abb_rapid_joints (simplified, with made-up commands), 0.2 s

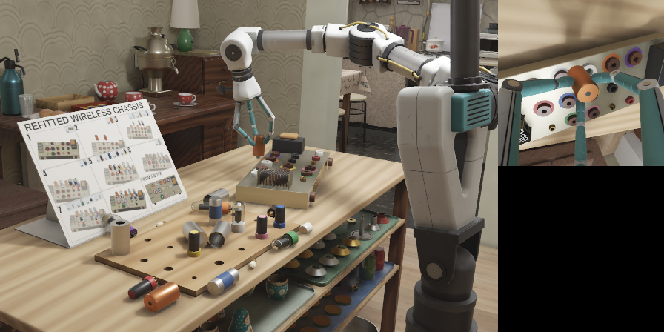R joints 114 20 -113 53 -83 97 -50, 707 -204 136, -4 -32 -95, -21 -92 32, 31, tips 0 -18 197, 22 11 199, -20 11 198. Torso joints 251. Base. Camera -420 1085 548, 64 -71 -28, -74 -68 3
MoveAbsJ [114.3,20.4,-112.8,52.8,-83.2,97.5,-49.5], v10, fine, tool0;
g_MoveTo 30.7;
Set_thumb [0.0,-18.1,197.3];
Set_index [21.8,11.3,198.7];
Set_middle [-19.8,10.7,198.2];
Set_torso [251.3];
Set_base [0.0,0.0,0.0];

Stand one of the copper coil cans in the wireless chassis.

MoveAbsJ [113.5,22.0,-113.8,51.1,-84.1,98.3,-55.5], v150, fine, tool0;
g_MoveTo 15.4;
Set_thumb [0.0,-15.7,196.2];
Set_index [2.7,7.2,192.8];
Set_middle [-0.9,6.9,192.4];
Set_base [0.1,-0.1,0.0];
